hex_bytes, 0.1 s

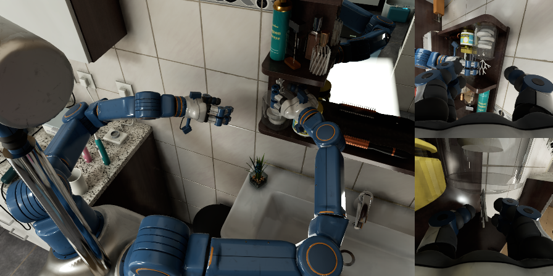R 187 665 814, -37 0 93, -93 0 -37, 26, tips 0 -25 116, 15 24 117, -16 24 117. L -9 687 779, 90 34 28, -36 19 91, 62, tips 0 43 116, 15 -41 118, -15 -42 117. Camera 1967, -5 72 69, 100 7 0

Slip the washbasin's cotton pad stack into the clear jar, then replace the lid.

7EF815755800800800C3B8007EC80080080C7FC80081280780080080080080080073B800800800800800800800800800
